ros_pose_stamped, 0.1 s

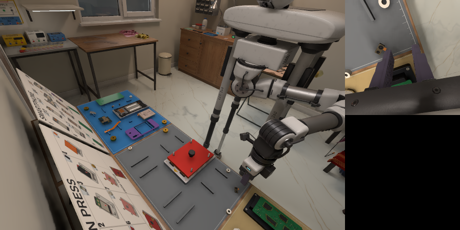R 539 233 42, -1 0 -100, -98 17 1, 29. Base. Camera 975 260 556, -57 -55 -61, -73 68 7
pose: {position: {x: 0.5386, y: 0.2328, z: 0.0423}, orientation: {x: 0.643, y: -0.766, z: -0.001, w: 0.003}}
gripper: {position: 0.0289}
base: {forward: 0.0000, left: 0.0000, turn_left: 0.000}

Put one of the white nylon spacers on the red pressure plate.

pose: {position: {x: 0.5390, y: 0.2324, z: 0.0483}, orientation: {x: 0.643, y: -0.766, z: -0.001, w: 0.003}}
base: {forward: 0.0001, left: -0.0002, turn_left: 0.000}
